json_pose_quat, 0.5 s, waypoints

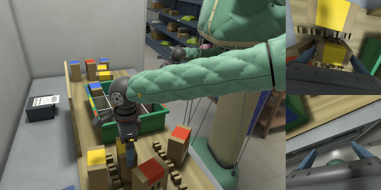R 382 -97 37, 57 0 -82, 0 -100 0, 110. L 641 528 119, 1 0 -100, 8 -100 0, 109. Base. Camera 681 1011 597, -16 -85 -50, -98 17 2
{"right": {"position": [0.382, -0.097, 0.037], "rotation": [0.001, 0.954, 0.000, 0.300], "gripper": 0.110}, "left": {"position": [0.641, 0.528, 0.119], "rotation": [0.000, -0.999, -0.039, -0.003], "gripper": 0.109}, "base": [0.000, 0.000, 0.000]}

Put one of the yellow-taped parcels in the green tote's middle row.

{"left": {"position": [0.641, 0.528, 0.120], "gripper": 0.087}}
